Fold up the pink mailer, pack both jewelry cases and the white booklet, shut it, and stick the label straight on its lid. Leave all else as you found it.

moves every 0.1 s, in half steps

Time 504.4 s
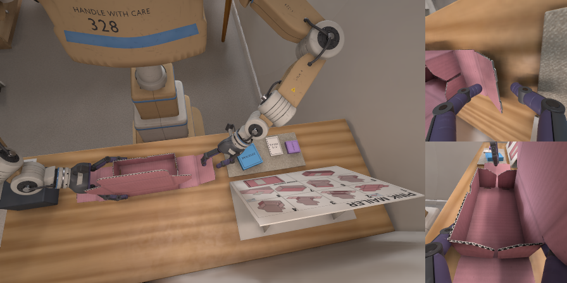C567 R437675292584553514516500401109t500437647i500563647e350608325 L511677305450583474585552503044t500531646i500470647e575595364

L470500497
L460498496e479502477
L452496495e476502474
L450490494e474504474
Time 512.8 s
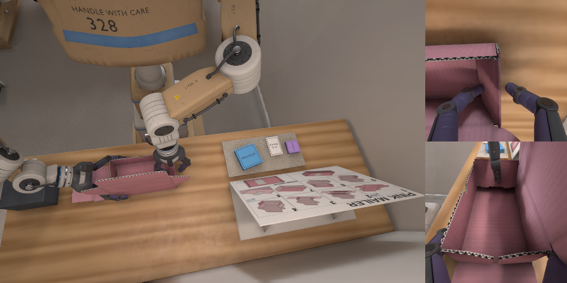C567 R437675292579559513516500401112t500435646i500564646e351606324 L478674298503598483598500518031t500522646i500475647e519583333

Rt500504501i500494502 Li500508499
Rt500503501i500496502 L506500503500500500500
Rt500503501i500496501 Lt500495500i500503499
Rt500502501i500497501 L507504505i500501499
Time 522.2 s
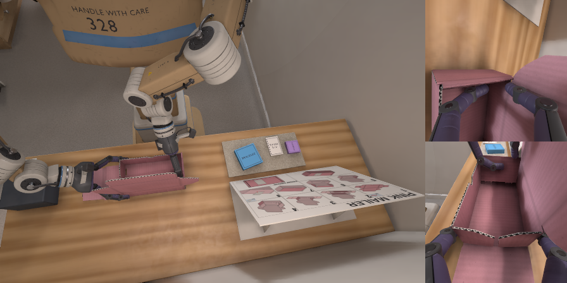C567 R438675292579559513516500401108t500438647i500563647e352606323 L483667295522576439528435429024t500522646i500481646e505577334

Li500494503
L510500502i500493503
Li500493502
hold
R502496502500500500500 Li500492502
hold
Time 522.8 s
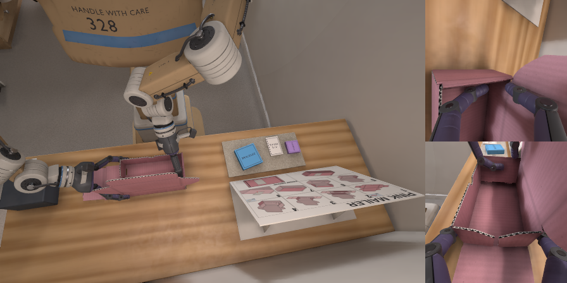C567 R438675292580559513516500401108t500438646i500563647e352606323 L483667295522576439528435429025t500522646i500481646e505577334

Li500491502
hold
R502496502
Li500490503
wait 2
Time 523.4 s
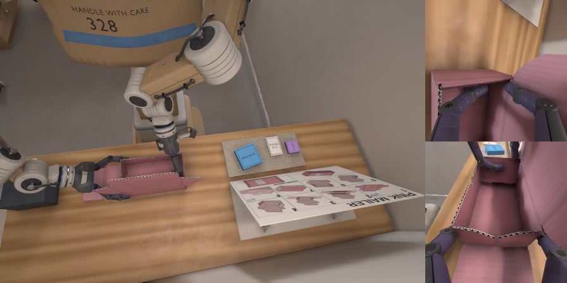C567 R438675292580559513516500401108t500438646i500563647e352606323 L483667294522576439528435429026t500522646i500480646e505577334

Rt500514502i500476502 L506496501498482516500i500490503
Rt500506501i500489502 L504492499497466532500
Rt500499500i500501500 L502496498501466533500
R499498504t500498500i500503500 L502502502507476523500i500496500
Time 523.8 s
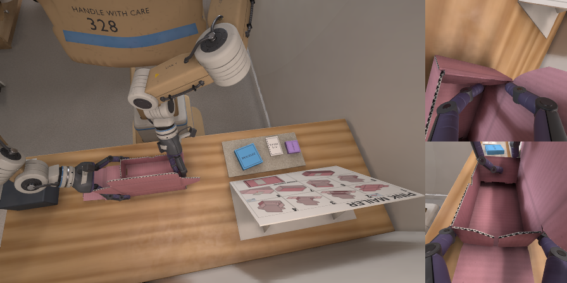C567 R438675292580559513516500401113t500436646i500565647e352606323 L484667294520580443552443437033t500522646i500472649e510577333

Rt500498500 L501508504510486512500i500499499
L499512506513494506500i500501499
L497516506514502502500i500502499
Rt500502501i500496501 L497518504512504500500i500502499
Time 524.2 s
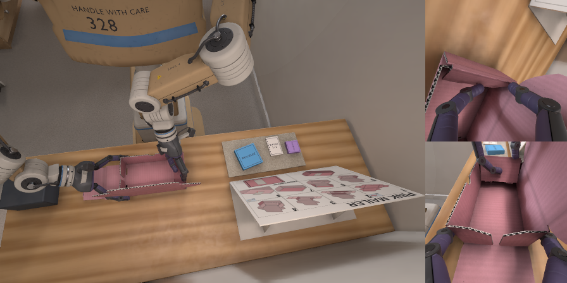C567 R438675292580559513516500401120t500433646i500569646e352606323 L483667295519585450556449435037t500528647i500474647e512577333

R502500500t500503501 L500518502t500494499i500503499
R504502501i500495502 L500518500506502503500t500492499i500503499
R510500502t500504501i500495502 Lt500490499i500503500
R516498502t500502501 L504516501t500488499i500504500
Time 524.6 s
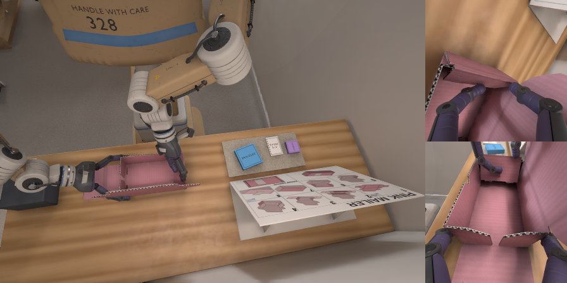C567 R439675292580559513516500401121t500432646i500570646e353607323 L483668295520585451556449435036t500529646i500476647e511577333

R520496503t500506502i500489503 Lt500487499
R518496503t500512503i500481504 Lt500486499i500503500
R514496502t500520503i500474504 Lt500485498i500503500
Ri500479503 Lt500484498
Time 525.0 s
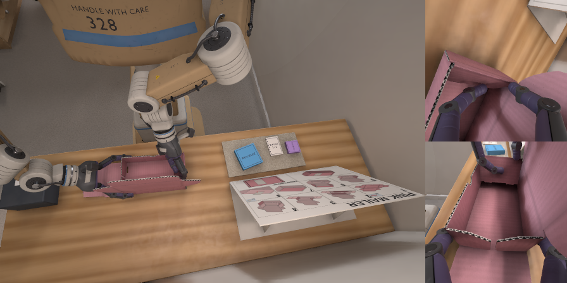C567 R441675293579559513516500401110t500435646i500561648e354607323 L483667294520584450556448435032t500527647i500479647e512577333

Rt500514502i500486502 Lt500484497
Rt500510502i500491501 Lt500483496
Rt500506501i500497500 L502516502t500482496i500501499
R504496503t500504501i500499500 L504504503503502507500t500482496
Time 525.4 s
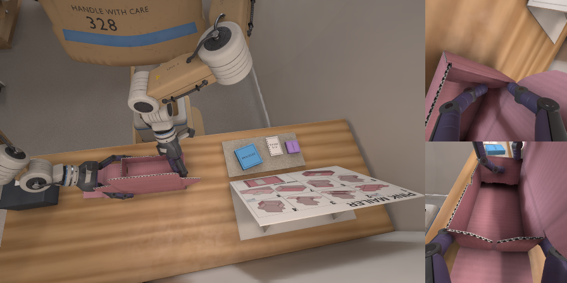C567 R441675293579559513517500401112t500435646i500563647e354607323 L483667294520584450556448435029t500525647i500479647e512577333

R501496504t500502501i500501500 L506492501498500510500t500482496
R499496504t500501501 L508486501494492513500t500483496
Ri500500501 L508484503492486515500t500487496
Rt500502500i500499500 L509490505492486513500t500494497e512490498
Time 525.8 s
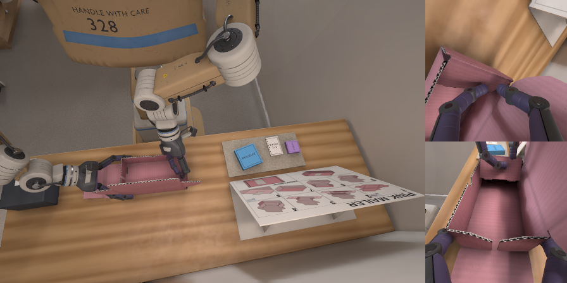C567 R441675293580559513516500401117t500434646i500568647e353607323 L485665293516583447564450442011t500508643i500480646e516576333

Rt500501500i500499500 L511496506495488509500t500509502i500499501e509492497
Rt500502501i500496501 L509504505t500513503e504500499
Rt500502501 L505512505504498503500t500512503i500498501
Ri500497501 L501516504508502499500
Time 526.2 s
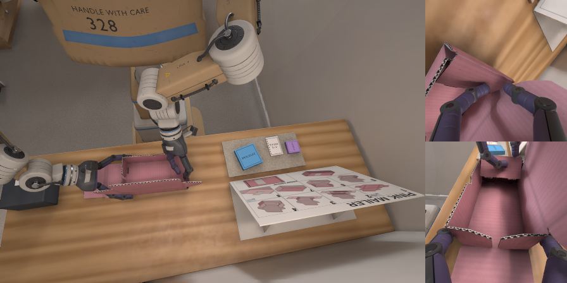C567 R440675293580559513516500401117t500434647i500567647e353607323 L485666294515584447568452444019t500520646i500484644e517575333

R502498502500500502500t500505500i500495501 L501520504510504498500i500494502
Rt500506501i500492502 L499522506511506496500i500491504
L499522506509510493500i500487505
Rt500504501i500494502 L499524506507512491500i500483507
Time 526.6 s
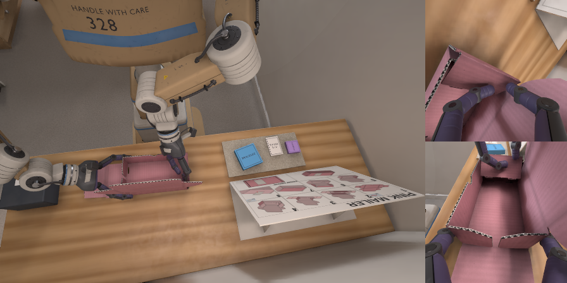C567 R440675293579560513516500401115t500435646i500567647e353607323 L484667294516586451563453438016t500524646i500491642e516576333

Rt500502500i500495501 L497524504507512493500i500480507
Ri500496501 L499522504505510495500t500497500i500476508
Ri500497501 L501520504505506497500i500472509
Rt500501501 Lt500496500i500469509
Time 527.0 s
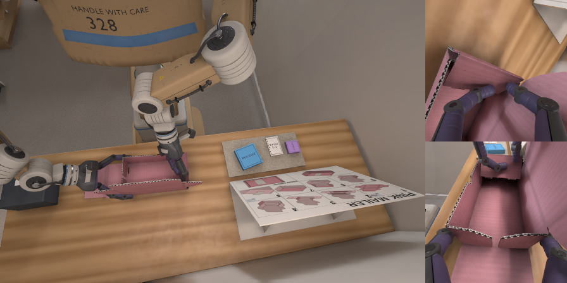C567 R441675293579560513516500401116t500434646i500567647e353607323 L483669295517586452558452434022t500524646i500485645e513576333

Ri500498501 Li500466509
Lt500497500i500491501
Rt500504501i500494501 Li500510498
Rt500508501i500488502 Li500516497
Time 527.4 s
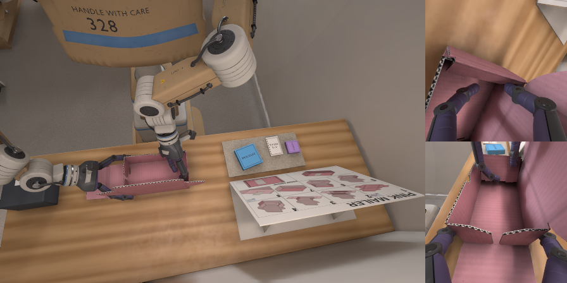C567 R441675293579560513516500401118t500434646i500568647e353607323 L483670295517586453558452434034t500520646i500469649e513577333

Rt500509502i500486503
Rt500510502i500484503 L504498503t500501500
Rt500515502i500476503 L506492503i500503499
Rt500516502i500476503 L510482502
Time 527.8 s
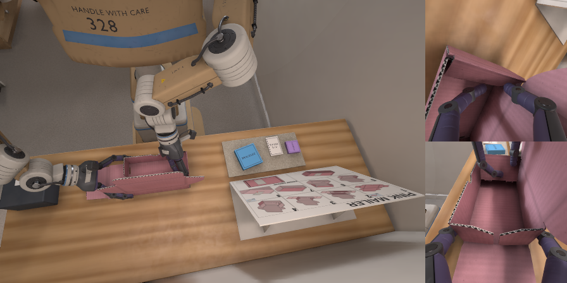C567 R441675293579560513516500401109t500438647i500564647e353607323 L483670295516587453558453433025t500520646i500478647e514577333

Ri500476503 L514474502t500502500
Rt500515501i500477502 L516472500
L512478502
hold
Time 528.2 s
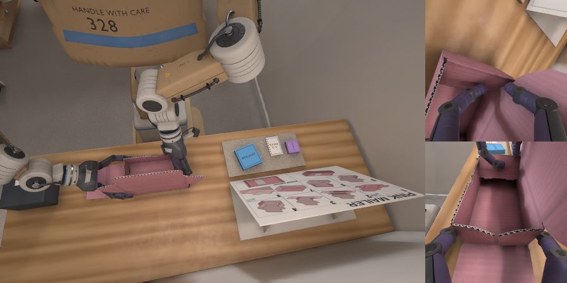C567 R441675293579560513516500401109t500438647i500563647e353607323 L486665294516587453558453433027t500522646i500478647e517573333

hold
L500498502
L502498502496500499500t500507500i500494500
L502500510484494500500t500511501i500488500
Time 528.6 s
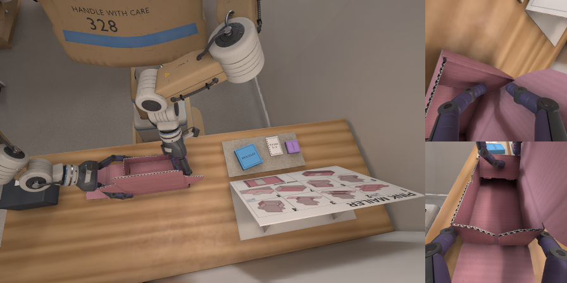C567 R440675293579560513516500401109t500438647i500563647e353607323 L486665294517585451558451435032t500525646i500477646e516573333

L505502517472488500500t500509500i500486499
L508496513478490501500t500505500i500488500e476508500
L509492505i500491500e488490498
Li500494500
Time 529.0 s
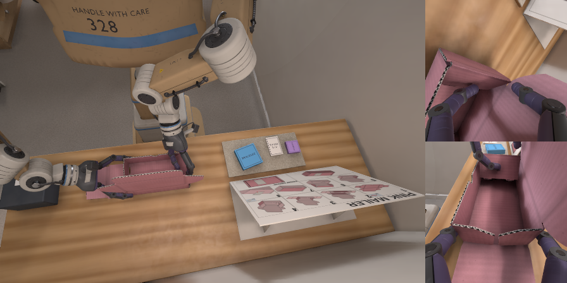C567 R440675293579560513516500401109t500438647i500563647e353607323 L487664296520579442562444444052t500532646i500464646e512574333

Li500497500
Li500499500
Li500500501
Li500501501
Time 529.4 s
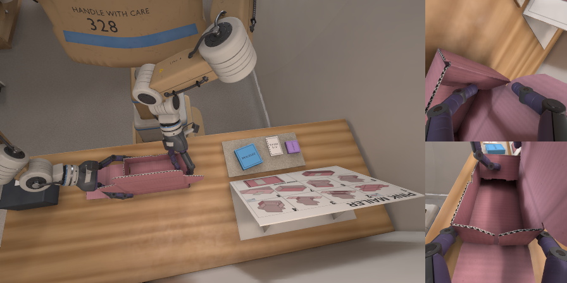C567 R440675293579560513516500401109t500438647i500563647e353607323 L487664296520579442562444444052t500532646i500464646e512574333

Li500502501
L504498503502498502500i500503501
L508502501507486517500
L510506500517474535500i500503500
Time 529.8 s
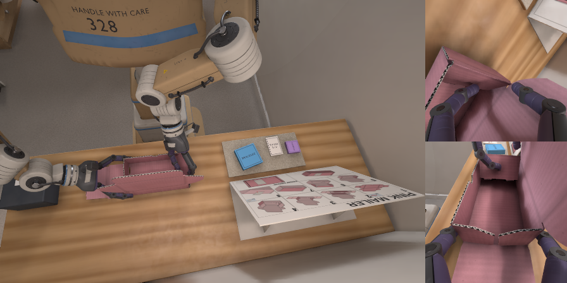C567 R440675293579560513516500401109t500438647i500563647e353607323 L488665296517583446569451447050t500533646i500466647e515573333

L512508500522468544500i500503500
L512508500523466548500
L512508504521464548500i500502500
L511510508523464548500
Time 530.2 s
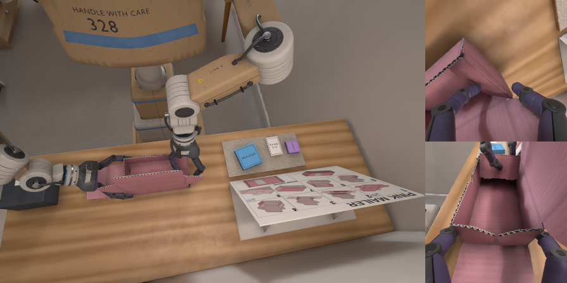C567 R441675293579560513516500401109t500438647i500563647e353607323 L489668296499593462592486462047t500533646i500468647e533575334

L509510507523464548500
L509510509525462550500e581528529
L508514513529454559500e587538540
L506516515533446562500i500500499
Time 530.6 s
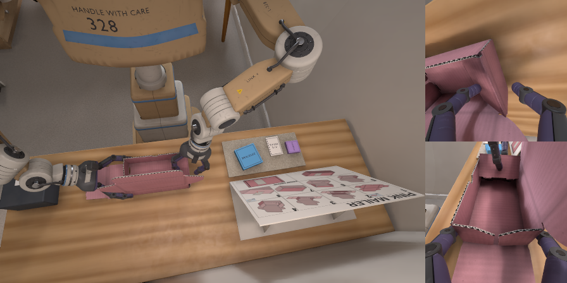C567 R440675293579560513516500401109t500438647i500563647e353607323 L490671298472593476596527494047t500533646i500469647e550582340

L501508508522458514500
L496496501514476464500
L490490498506490458500
hold
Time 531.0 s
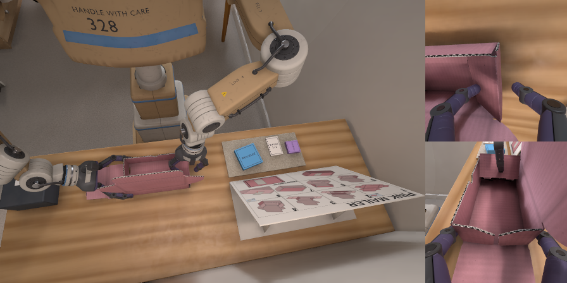C567 R440675293579560513516500401109t500438647i500563647e353607323 L489671299487597481598515512048t500533646i500468646e542581337

hold
hold
Li500501501
L502498502500500498500
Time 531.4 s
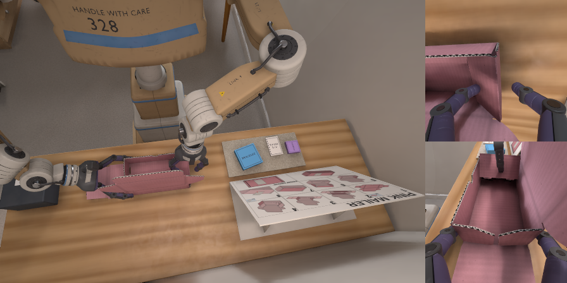C567 R441675293579560513516500401109t500438647i500563647e353607323 L490671299488597481598514512048t500533646i500467646e541581337

L498500502502498490500t500490500i500499500
L491506505504496476500t500494499i500509498
L487510506502496474500
L489514504t500497499i500511499
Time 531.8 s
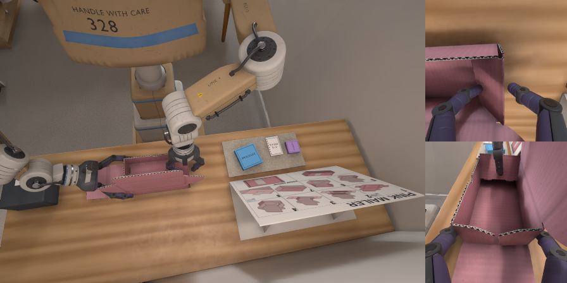C567 R441675293579560513516500401109t500438647i500563647e353607323 L488673299501598483599501514037t500526645i500473645e531581334

L497514504
L501512504
L502506502t500496499i500506499
L500502502i500506499
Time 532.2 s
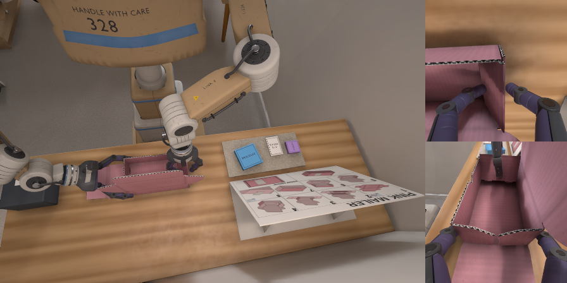C567 R441675293579560513516500401109t500438647i500563647e353607323 L488675299502598483599500514027t500522644i500478645e528582334

Lt500497500
Lt500498500
Lt500498500i500505499
Lt500498500i500505500
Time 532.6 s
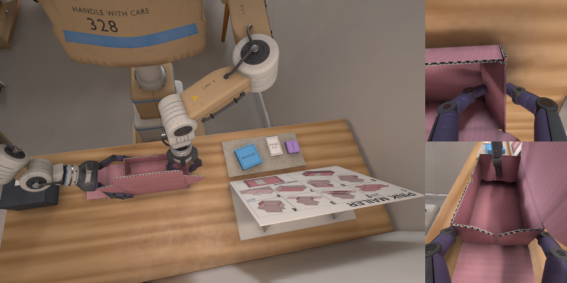C567 R441675293579560513516500401109t500438647i500563647e353607323 L487675299502598483599500514023t500520644i500479645e528582334

L504500503
Lt500498500i500505499
Lt500498500i500506499
hold
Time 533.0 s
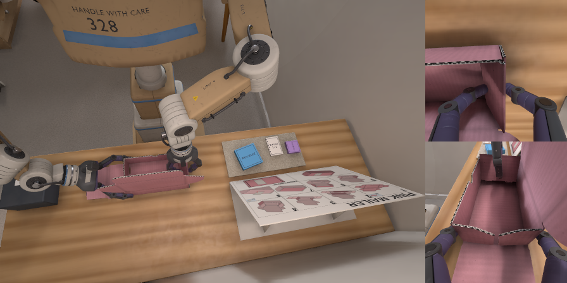C567 R441675293579560513516500401109t500438647i500563647e353607323 L487675299502598483599500514022t500519645i500480645e528582334

Lt500497499i500507498
L504500503t500496499i500509498
Lt500495498i500510497
L505500505t500494499i500511497
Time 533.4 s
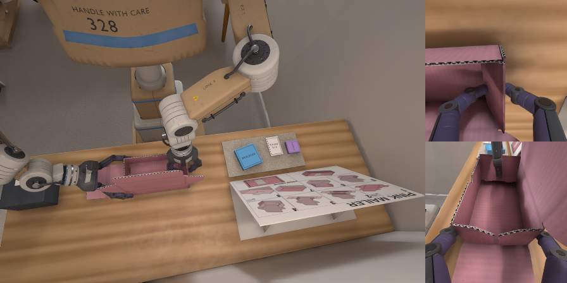C567 R441675293579560513516500401109t500438647i500563647e353607323 L488675299502598483599500514020t500518645i500481645e528582334

Lt500494498i500513496
Lt500493498i500515496
Lt500493498i500516495
L504498503t500492497i500518494
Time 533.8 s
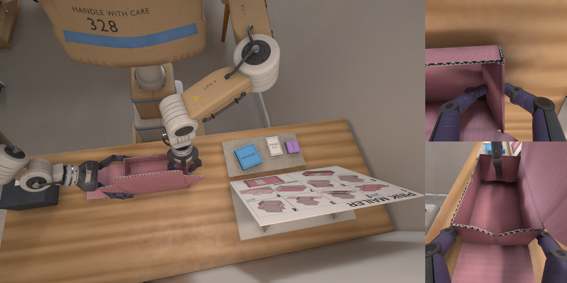C567 R441675293579560513516500401109t500438647i500563647e353607323 L488675299502598482599501514018t500516645i500481646e529582334

Lt500491497i500519493
Lt500490496i500520492
Lt500489496i500521492
Lt500488496i500522491
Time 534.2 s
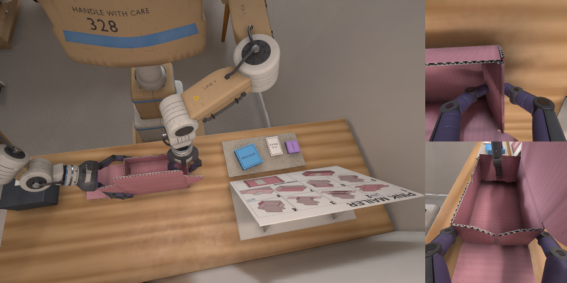C567 R441675293579560513516500401109t500438647i500563647e353607323 L488675299502598483599501514017t500516645i500482646e529582334

R502496502500500498500t500508502i500489502 Lt500487495i500524490
R502496500501502496500t500499500i500500501 Lt500486494i500525489
R504496501501502496500t500498500i500502500 Lt500486494i500526488
Rt500497500i500503500 Lt500485493i500527487
